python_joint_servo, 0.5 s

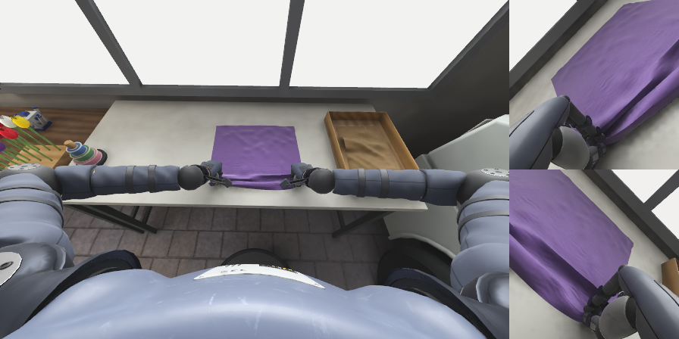R joints 64 47 -105 116 17 -60 84, 456 -139 17, -1 0 -100, 98 20 -1, 0, tips 15 33 123, 20 45 124, 6 46 125, -13 47 121, -28 49 109. L joints 57 53 -98 119 15 -60 82, 449 173 17, 0 0 -100, -99 14 0, 0, tips 16 -33 123, 22 -46 124, 5 -46 125, -13 -47 122, -28 -50 109. Torso joints 722. Base. Head 3 58. Camera 119 4 639, 53 3 -85, 6 -100 0
right.servo_j([1.115, 0.814, -1.833, 2.031, 0.305, -1.044, 1.470])
right.gripper.move(0.000)
right.move_thumb(0.015, 0.033, 0.123)
right.move_index(0.020, 0.045, 0.124)
right.move_middle(0.006, 0.046, 0.125)
right.move_ring(-0.013, 0.047, 0.121)
right.move_little(-0.028, 0.049, 0.109)
left.servo_j([0.992, 0.921, -1.708, 2.069, 0.267, -1.050, 1.425])
left.gripper.move(0.000)
left.move_thumb(0.016, -0.033, 0.123)
left.move_index(0.022, -0.046, 0.124)
left.move_middle(0.005, -0.046, 0.125)
left.move_ring(-0.013, -0.047, 0.122)
left.move_little(-0.028, -0.050, 0.109)
torso.move(0.722)
base.move(0.000, 0.000, 0.000)
head.move(0.058, 1.011)

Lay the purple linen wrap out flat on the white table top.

right.servo_j([1.115, 0.816, -1.833, 2.030, 0.305, -1.041, 1.469])
right.gripper.move(0.043)
right.move_thumb(0.015, 0.017, 0.124)
right.move_index(0.021, 0.076, 0.125)
right.move_middle(0.004, 0.074, 0.126)
right.move_ring(-0.013, 0.072, 0.121)
right.move_little(-0.028, 0.076, 0.110)
left.servo_j([0.992, 0.922, -1.708, 2.070, 0.267, -1.051, 1.425])
left.gripper.move(0.043)
left.move_thumb(0.015, -0.017, 0.125)
left.move_index(0.021, -0.076, 0.125)
left.move_middle(0.004, -0.075, 0.125)
left.move_ring(-0.013, -0.071, 0.122)
left.move_little(-0.027, -0.078, 0.109)
head.move(0.055, 1.010)
